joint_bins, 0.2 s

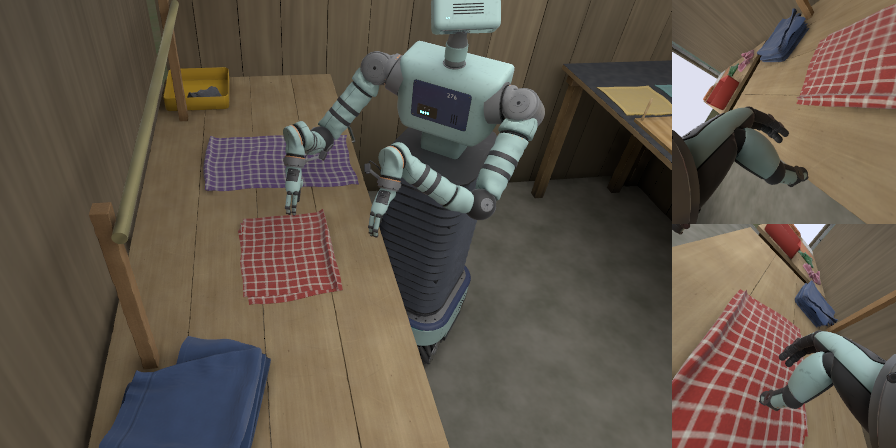R joints 33 27 -1 105 70 -110 35, 538 -242 910, -1 0 -100, 94 35 -1, 49, tips 13 8 104, 18 70 105, 3 70 105. L joints 52 10 -42 102 61 -143 122, 483 3 906, -2 1 -100, -98 -21 1, 49, tips 12 -9 105, 18 -70 105, 3 -70 105. Torso joints 244. Base. Camera 1526 463 1893, -66 -37 -66, -52 85 4

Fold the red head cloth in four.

143 131 132 96 136 143 92 156 128 128 128 128 128 128 128 128 128 153 124 112 99 136 141 147 155 128 128 128 128 128 128 128 128 128 127 128 128 128
